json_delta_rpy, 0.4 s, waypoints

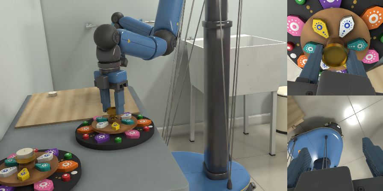R 363 -318 879, 0 0 -100, -17 -99 0, 94. L 353 588 881, 0 0 -100, 79 -61 0, 44. Base. Camera 267 1516 1207, -1 -95 -30, -100 3 -6

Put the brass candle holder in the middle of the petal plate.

{"right": {"position": {"x": 0.0, "y": -0.1, "z": 0.0}}, "left": {"position": {"x": 1.6, "y": 0.2, "z": -7.5}, "grip": 0.38}, "base": {"forward": 0.0, "left": -0.3, "turn_left": 0.0}}
